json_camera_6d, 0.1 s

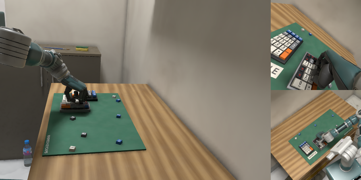R -261 60 1092, -9 94 33, 98 2 20, 4, tips 18 33 106, 18 60 108, 7 44 64, -10 42 58, -21 41 52. Base. Camera 463, 9 -94 -32
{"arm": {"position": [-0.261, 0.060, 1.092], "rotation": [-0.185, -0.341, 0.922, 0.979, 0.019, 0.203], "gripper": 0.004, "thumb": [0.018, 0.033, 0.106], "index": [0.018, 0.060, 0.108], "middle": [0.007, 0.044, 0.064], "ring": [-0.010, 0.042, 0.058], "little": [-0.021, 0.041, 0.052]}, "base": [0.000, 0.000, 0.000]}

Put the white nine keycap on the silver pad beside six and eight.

{"arm": {"position": [-0.261, 0.064, 1.093], "rotation": [-0.176, -0.338, 0.925, 0.980, 0.030, 0.198], "gripper": 0.000, "thumb": [0.018, 0.036, 0.105], "index": [0.019, 0.056, 0.106], "middle": [0.007, 0.044, 0.064], "ring": [-0.011, 0.042, 0.058], "little": [-0.021, 0.040, 0.053]}, "base": [0.000, 0.000, 0.000]}
